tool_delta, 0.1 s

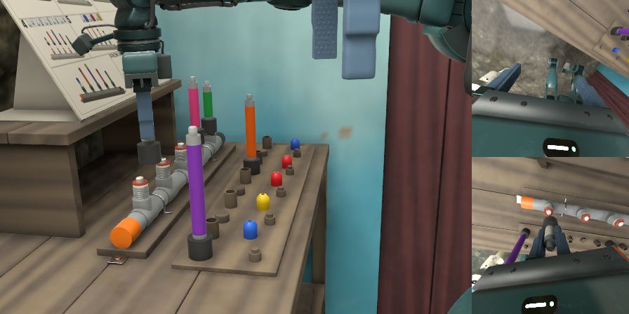R -145 192 791, 1 100 0, -16 0 99, 19. L 77 43 407, 0 100 0, -2 0 100, 110. Base. Camera 365, -1 29 96, 100 4 0

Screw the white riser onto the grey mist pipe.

R517501514500501491481 L500500500 B500500500
